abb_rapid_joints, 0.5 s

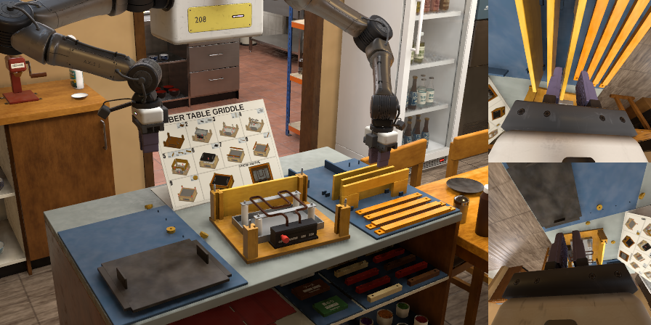R joints 66 74 -96 130 66 -73 -25, 341 -339 334, 1 -1 -100, -99 10 -1, 13. L joints 23 61 -61 98 54 -63 -52, 371 396 151, 0 0 -100, 100 0 0, 27. Torso joints 653. Base. Camera 1614 -820 846, -80 47 -38, 51 86 0
T_ROB_R: MoveAbsJ [66.2,74.4,-95.5,129.5,65.7,-72.9,-24.8], vmax, fine, tool0;
T_ROB_R: g_MoveTo 12.7;
T_ROB_L: MoveAbsJ [22.7,61.1,-61.4,98.5,54.4,-63.1,-51.8], vmax, fine, tool0;
T_ROB_L: g_MoveTo 26.7;
Set_torso [653.0];
Set_base [0.0,0.0,0.0];

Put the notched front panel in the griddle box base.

T_ROB_L: MoveAbsJ [21.7,57.5,-62.4,92.4,52.9,-59.9,-53.6], vmax, fine, tool0;
